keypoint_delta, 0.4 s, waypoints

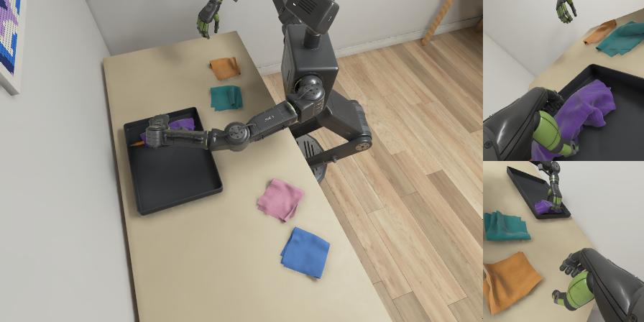R -142 887 1270, 1 100 -1, -68 0 -73, 41, tips 15 19 124, 21 75 125, 4 75 125, -12 76 122, -28 78 109. L -318 1020 780, -4 97 24, 17 24 -96, 73, tips 15 1 124, 21 -87 125, 4 -87 125, -13 -87 122, -27 -88 109. Base. Camera 1835, 0 85 52, 100 0 0

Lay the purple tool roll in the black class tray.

R500500500504500504498500497t500500500i500500500m500500500r500500500l500500500 L497460514505495470503512483t500498501i500496500m500496500r500495500l499495498 B500500500
